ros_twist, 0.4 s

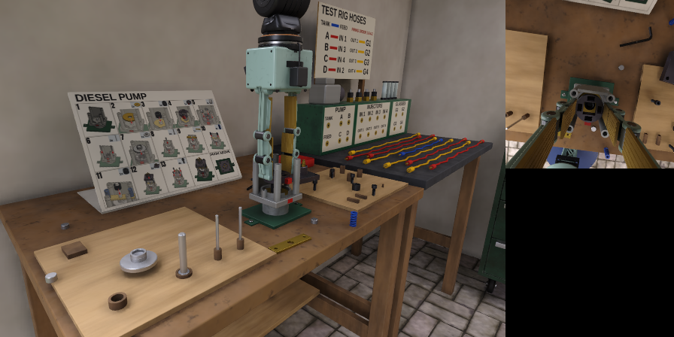R 606 -67 107, 0 0 -100, 3 -100 0, 57. Camera 141 435 283, 71 -65 -26, -68 -74 1

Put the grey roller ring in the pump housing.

twist: {linear: {x: 0.000, y: 0.000, z: -0.011}, angular: {x: 0.00, y: 0.00, z: 0.00}}
gripper: {position: 0.049}
